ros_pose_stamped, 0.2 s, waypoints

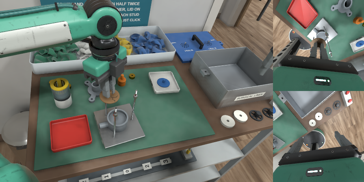R 571 -221 259, 0 0 -100, 0 -100 0, 110. L 450 270 186, -4 -9 -99, 89 -46 1, 11. Base. Camera 77 190 591, 70 1 -72, 13 -98 12
right_pose: {position: {x: 0.5709, y: -0.2209, z: 0.2592}, orientation: {x: 1.000, y: 0.000, z: -0.001, w: 0.000}}
right_gripper: {position: 0.1100}
left_pose: {position: {x: 0.4504, y: 0.2696, z: 0.1865}, orientation: {x: 0.854, y: 0.518, z: -0.042, w: 0.029}}
left_gripper: {position: 0.0109}
base: {forward: 0.0000, left: 0.0000, turn_left: 0.000}

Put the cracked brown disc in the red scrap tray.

right_pose: {position: {x: 0.5706, y: -0.2206, z: 0.2594}, orientation: {x: 1.000, y: 0.000, z: -0.001, w: 0.000}}
left_pose: {position: {x: 0.4210, y: 0.3398, z: 0.1328}, orientation: {x: 0.838, y: 0.544, z: -0.042, w: 0.030}}
left_gripper: {position: 0.0004}
base: {forward: 0.0000, left: 0.0002, turn_left: 0.000}
